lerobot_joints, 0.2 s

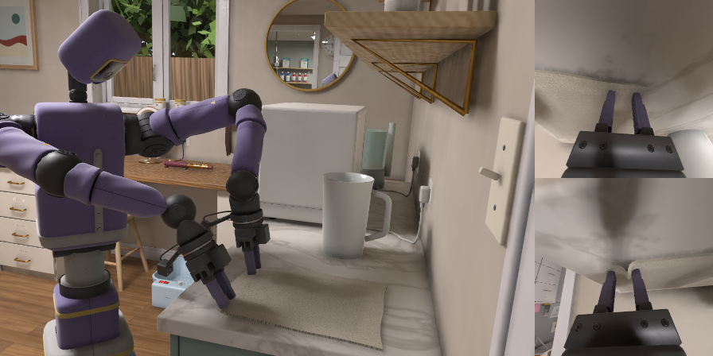R joints 86 -20 -108 44 -102 44 -150, 439 192 898, 39 37 -84, -69 72 0, 23. L joints -43 127 11 111 87 -42 91, 335 304 897, 13 12 -98, -70 72 -1, 24. Torso joints 369. Camera 1111 -113 1280, -85 48 -21, 49 87 4
{"right_j1.pos": 85.8, "right_j2.pos": -20.0, "right_j3.pos": -107.6, "right_j4.pos": 44.3, "right_j5.pos": -101.7, "right_j6.pos": 44.4, "right_j7.pos": -150.1, "right_grip.pos": 34, "left_j1.pos": -43.0, "left_j2.pos": 126.9, "left_j3.pos": 11.0, "left_j4.pos": 111.5, "left_j5.pos": 87.1, "left_j6.pos": -42.1, "left_j7.pos": 91.0, "left_grip.pos": 35, "t1.pos": 368.7}

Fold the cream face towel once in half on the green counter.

{"right_j1.pos": 85.4, "right_j2.pos": -20.8, "right_j3.pos": -107.7, "right_j4.pos": 43.5, "right_j5.pos": -101.7, "right_j6.pos": 44.5, "right_j7.pos": -150.0, "right_grip.pos": 27, "left_j1.pos": -44.2, "left_j2.pos": 127.5, "left_j3.pos": 11.8, "left_j4.pos": 110.9, "left_j5.pos": 87.5, "left_j6.pos": -41.7, "left_j7.pos": 91.3, "left_grip.pos": 25, "t1.pos": 368.3}
